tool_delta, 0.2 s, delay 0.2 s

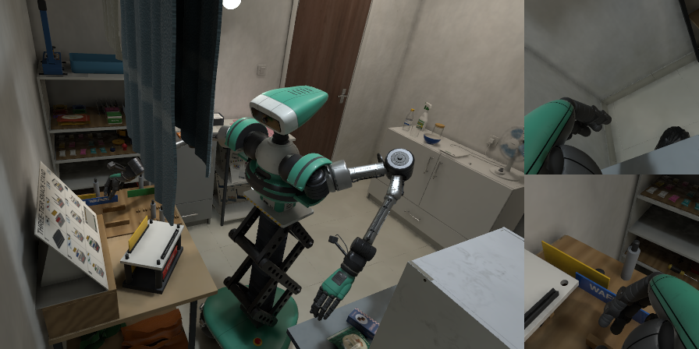R -594 905 1315, -31 89 -32, -65 5 76, 18, tips 15 31 124, 24 63 125, 6 64 125, -10 40 66, -21 39 60. L 325 863 770, 3 100 3, 77 -5 64, 96, tips 15 12 123, 21 -106 124, 4 -106 125, -13 -107 122, -28 -104 102. Base. Camera 1014, 6 47 88, 99 -13 0

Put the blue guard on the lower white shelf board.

R488584520494502517501t500500500i500500500m500500500r500500499l500500500 L500500500 B500500500
